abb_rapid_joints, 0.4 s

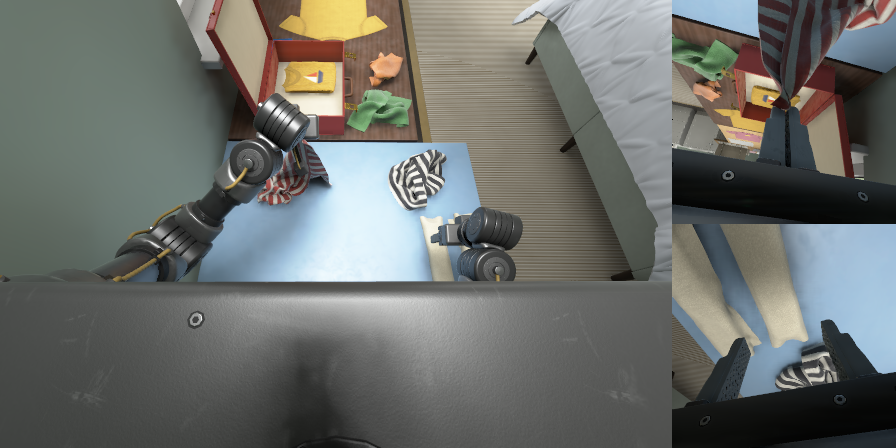R joints -12 -7 13 123 0 -95 -15, 370 -302 931, 26 0 -96, 0 100 0, 69. L joints 31 10 -45 108 8 -95 39, 590 91 1098, 64 0 -77, -1 100 -1, 2. Torso joints 946. Base. Head 0 66. Camera 109 0 1618, 41 0 -91, 0 -100 0
T_ROB_R: MoveAbsJ [-11.6,-6.7,13.0,122.8,0.2,-95.2,-14.6], vmax, fine, tool0;
T_ROB_R: g_MoveTo 69.5;
T_ROB_L: MoveAbsJ [30.7,10.2,-44.7,108.3,7.6,-94.7,38.9], vmax, fine, tool0;
T_ROB_L: g_MoveTo 1.6;
Set_torso [945.6];
Set_base [0.0,0.0,0.0];
Set_head [-0.1,66.1];

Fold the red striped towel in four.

T_ROB_R: MoveAbsJ [-11.6,-6.7,13.1,122.8,0.2,-95.2,-14.7], vmax, fine, tool0;
T_ROB_L: MoveAbsJ [32.0,9.5,-41.7,120.3,6.0,-98.3,32.6], vmax, fine, tool0;
T_ROB_L: g_MoveTo 0.0;
Set_base [-0.1,0.0,0.0];
